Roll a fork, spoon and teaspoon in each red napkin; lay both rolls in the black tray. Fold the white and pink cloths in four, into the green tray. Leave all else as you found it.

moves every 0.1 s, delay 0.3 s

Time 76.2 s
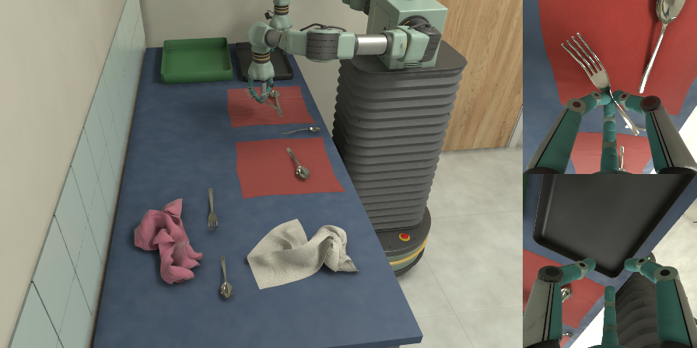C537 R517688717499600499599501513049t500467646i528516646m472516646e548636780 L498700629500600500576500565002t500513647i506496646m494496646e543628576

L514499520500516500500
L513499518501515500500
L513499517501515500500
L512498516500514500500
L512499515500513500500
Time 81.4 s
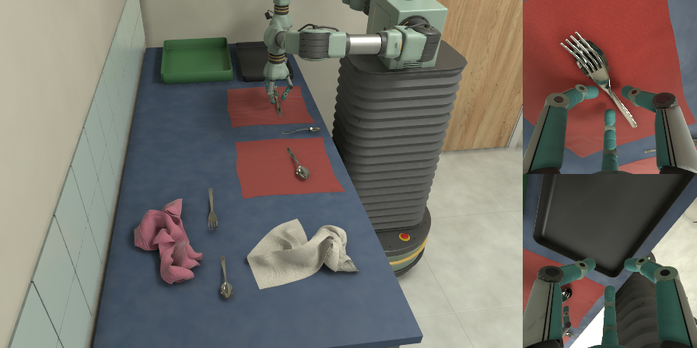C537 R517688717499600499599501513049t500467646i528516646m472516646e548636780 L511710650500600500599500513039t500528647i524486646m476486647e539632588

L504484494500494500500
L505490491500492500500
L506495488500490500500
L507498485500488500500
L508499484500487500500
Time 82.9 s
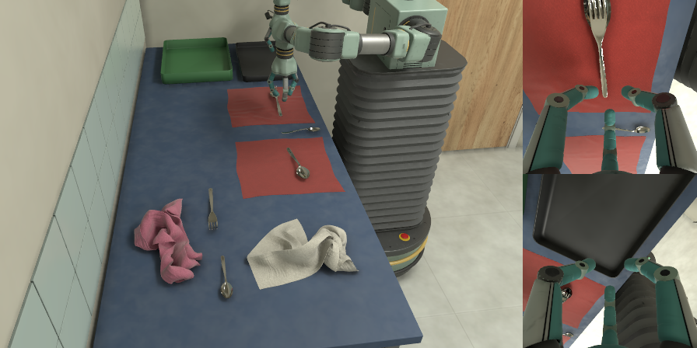C537 R517688717499600499599501513049t500467646i528516646m472516646e548636780 L518699634500600500580500559039t500528647i524486646m476486647e546625570

L510499477500480500500e511508480
L510499477500481500500
L510499477500481500500
L511499478500481500500
L510499479500481500500
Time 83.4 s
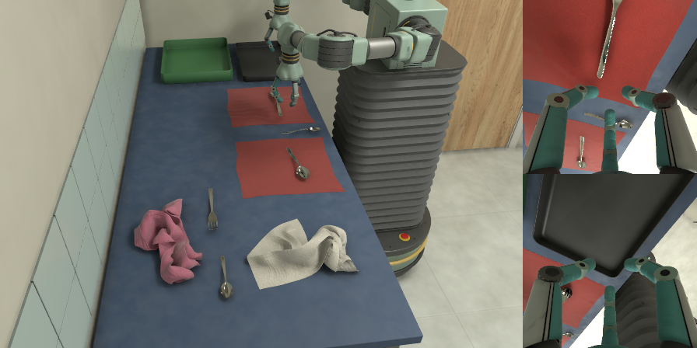C537 R517688717499600499599501513049t500467646i528516646m472516646e548636781 L522699624500600500558500582039t500528647i524486646m476486647e551627560

L510499480500482500500
L509499481500483500500
L509499482500484500500
L508498483500485500500
L508498484500486500500
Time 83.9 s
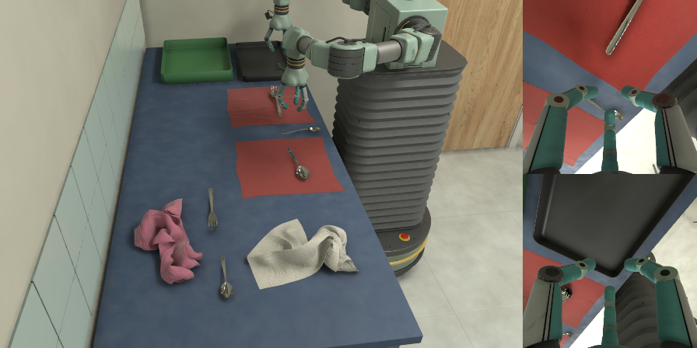C537 R517688717499600499599501513049t500467646i528516646m472516646e548636781 L527699614500600500531500595039t500528647i524486646m476486647e557629551

L507499485500487500500
L507499485500488500500
L507500487500489500500
L507501487499490500500
L506504489499491500500
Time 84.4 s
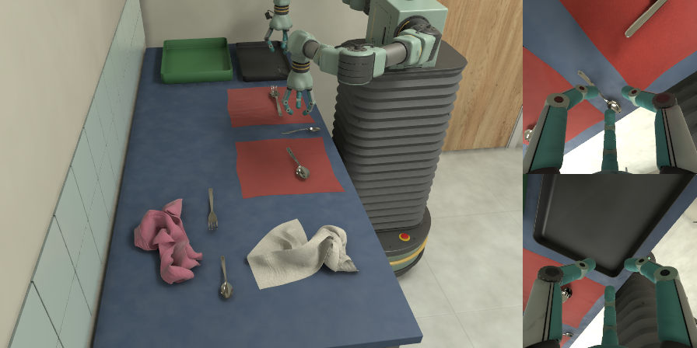C537 R517688717499600499599501513049t500467646i528516646m472516646e548636780 L530699606500600500507500600039t500528647i524486646m476486647e563630544

L506508489500492500500
L505513489500494500500
L505516490500495500500
L504511493
L503505497
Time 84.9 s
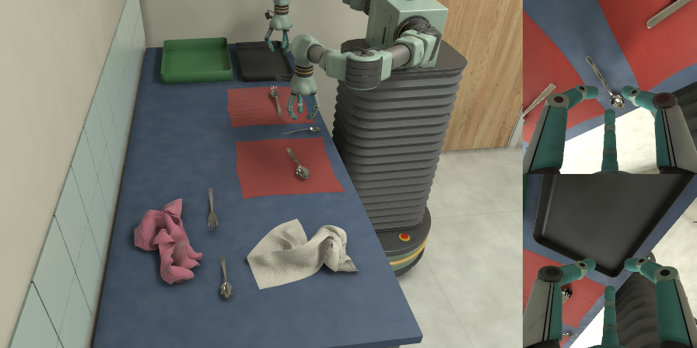C537 R517688717499600499599501513049t500467646i528516646m472516646e548636780 L532701600500600500491500600039t500528647i524486646m476486647e568632540

hold
hold
hold
hold
hold
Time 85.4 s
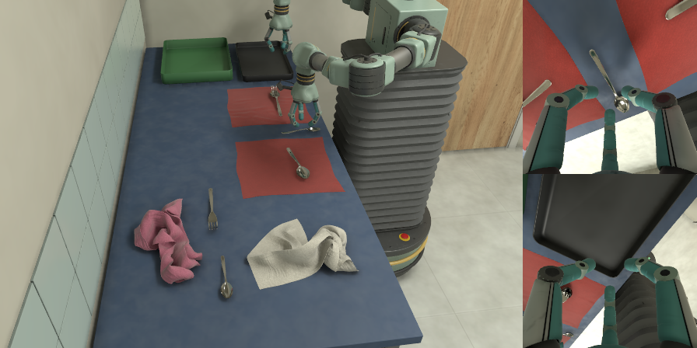C537 R517688717499600499599501513049t500467646i528516646m472516646e548636780 L533705598500600500487500599039t500528647i524486646m476486647e570635538

L500498501
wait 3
L502504500
L503509499
L505515498
L505517498
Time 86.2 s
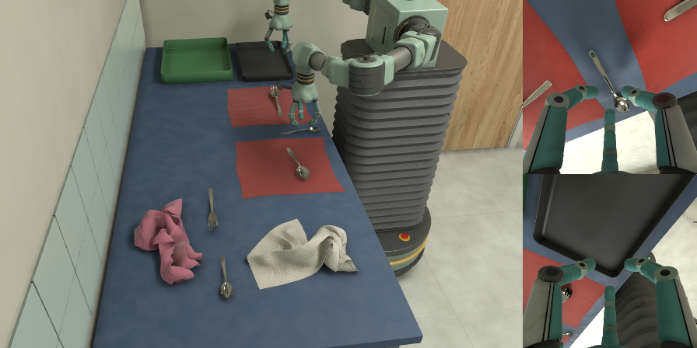C537 R517688717499600499599501513049t500467646i528516646m472516646e548636780 L533705598500600500487500599039t500528647i524486646m476486647e569635539

L505517498
L504514499
L504508499
hold
hold
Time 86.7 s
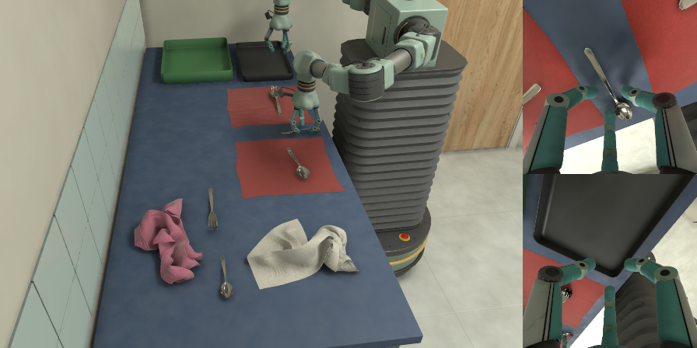C537 R517688717499600499599501513049t500467646i528516646m472516646e548636780 L535712597500600500487500599039t500528647i524486646m476486647e570639538

hold
Lt500495500i496502500m505503500
hold
Lt500495500i496502500m505503500
Lt500495500i496503500m505503500
L501499500t500495500i496503500m505503500
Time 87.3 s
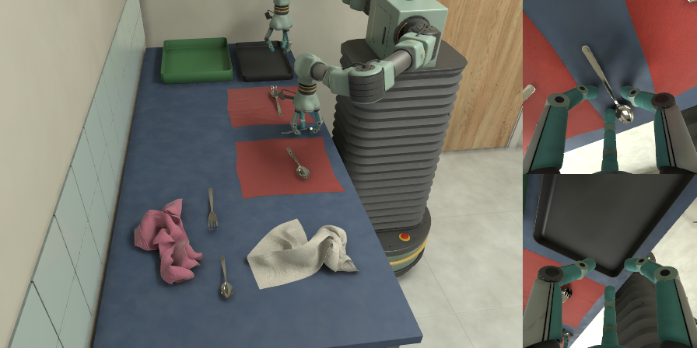C537 R517688717499600499599501513049t500467646i528516646m472516646e548636780 L535714597500600500487500599033t500524647i521487646m479488647e570640538

Lt500495500i496503500m505503500
Lt500495500i496502500m505503500
Lt500495500i496502500m505503500
Lt500495500i496502500m505503500
Lt500495500i496503500m505503500
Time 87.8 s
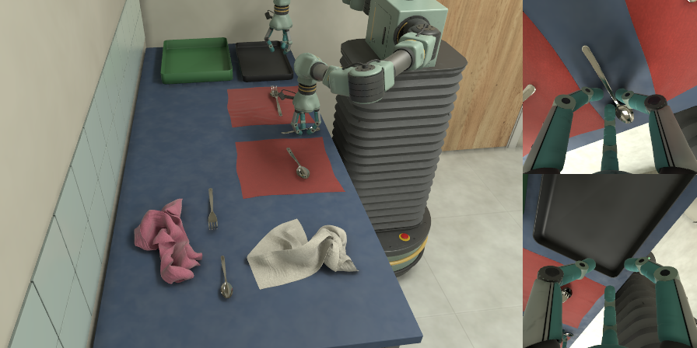C537 R517688717499600499599501513049t500467646i528516646m472516646e548636780 L535714597500600500487500599019t500518647i516491647m486492647e570640538

Lt500494500i496503500m505503500
Lt500500499i495503500m505503500
Li495503499m501501499
Li494504499
Li495503500
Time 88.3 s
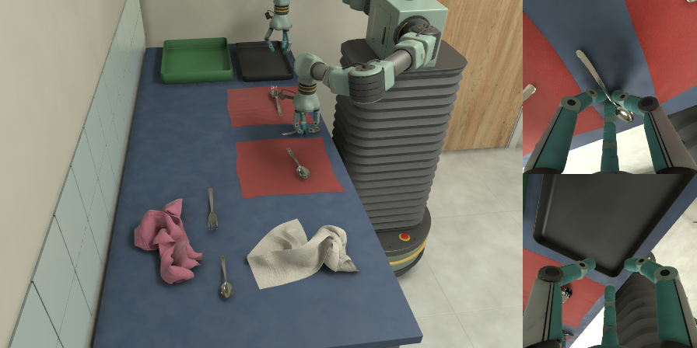C537 R517688717499600499599501513049t500467646i528516646m472516646e548636780 L535714597500600500487500599007t500512648i511493647m492495648e570640538

Li495503500
Lt500495498i495504496m507504496
Lt500490495i489507491m514508492
Lt500487493i485509488m518510488
Lm516508490
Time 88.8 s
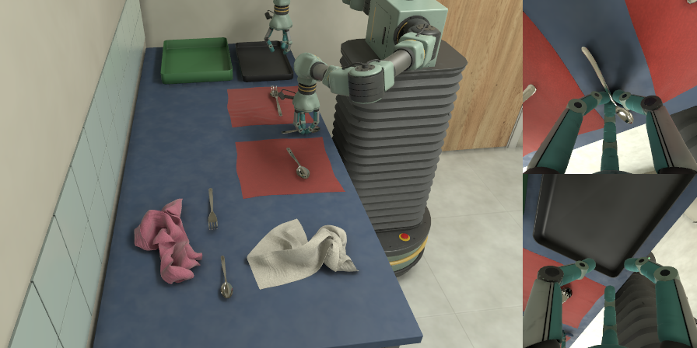C537 R517688717499600499599501513049t500467646i528516646m472516646e548636780 L535714597500600500487500599004t500514647i506496648m492495647e570640538

hold
L501499501t500503502i499498501m500498501
Lt500498500i493502497m506502497
L500499502t500493496i487506492m513506492
Lt500499501i497500500m503500500
